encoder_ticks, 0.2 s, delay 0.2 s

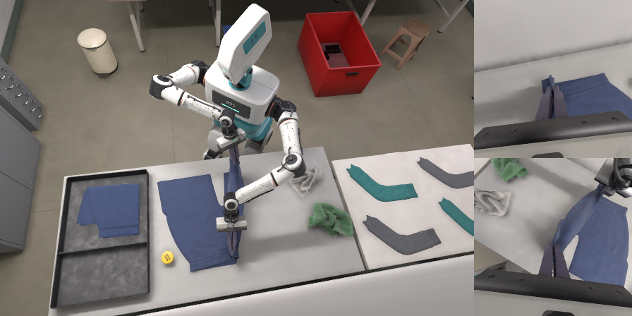R joints 120 4 -96 110 98 -60 49, 333 141 206, 22 35 -91, 86 -50 1, 4. L joints 105 31 -125 79 -113 62 -87, 677 313 95, 51 35 -78, 57 -82 1, 6. Torso joints 324. Base. Camera 895 355 1429, -43 -16 -89, -47 88 7
3410,2091,957,3305,3162,1365,2608,4,3242,2401,629,2942,760,2758,1061,6,324,0,0,2048

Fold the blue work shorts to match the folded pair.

3405,2053,964,3274,3171,1371,2576,3,3263,2465,607,2995,744,2767,1089,7,325,0,0,2013
